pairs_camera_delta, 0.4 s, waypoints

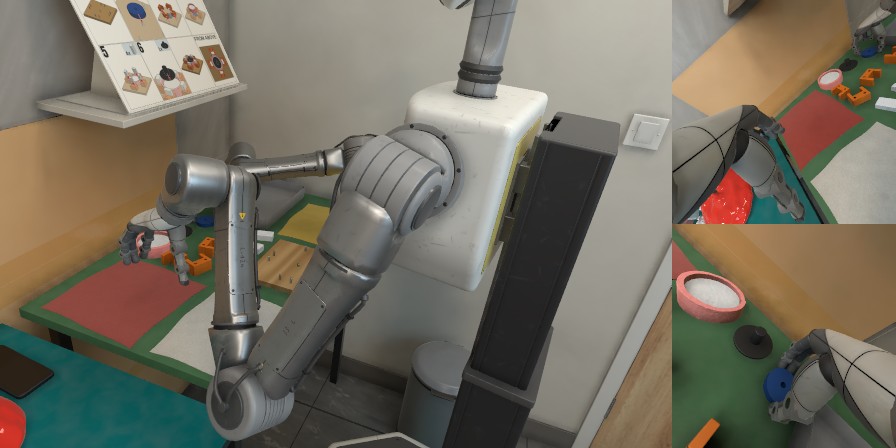R -395 -15 1428, -10 88 46, -98 -16 9, 53, tips 13 15 134, 26 83 135, 7 86 136, -11 43 71. L -320 76 875, -10 88 46, 86 30 -40, 104, tips 9 10 133, 25 -112 135, 6 -113 135, -11 -113 131. Base. Camera 696, 10 -88 -46

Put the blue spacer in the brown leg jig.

R: position x=+1 y=+1 z=+1 rotation rx=-0.1 ry=+0.2 rz=-0.2 grip=-4 thumb thumb_x=+0 thumb_y=+3 thumb_z=+0 index index_x=+0 index_y=+0 index_z=+0 middle middle_x=+0 middle_y=-7 middle_z=+0 ring ring_x=+0 ring_y=+0 ring_z=+0 | L: position x=+0 y=+0 z=+0 rotation rx=+0.0 ry=+0.0 rz=+0.1 | base forward=+0 left=+0 turn_left=+0.0
